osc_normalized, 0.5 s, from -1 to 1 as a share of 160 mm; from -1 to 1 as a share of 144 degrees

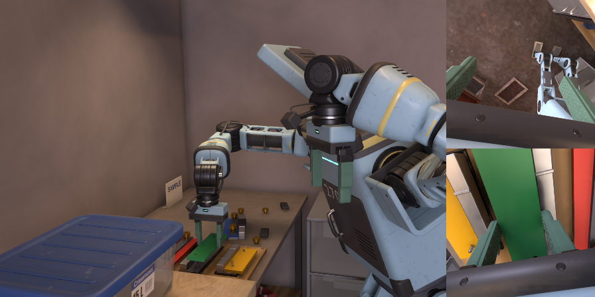R 455 -171 69, 0 0 -100, 86 -51 0, 54. L 311 368 365, 0 1 -100, 0 -100 -1, 110. Base. Camera 661 1129 589, -19 -97 -17, -98 20 -3

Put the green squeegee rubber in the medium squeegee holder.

[0.005, -0.008, -0.085, 0.000, 0.000, -0.003, 0.21, 0.000, 0.000, 0.000, 0.000, 0.000, 0.000, -1.00, 0.000, 0.000, 0.000]
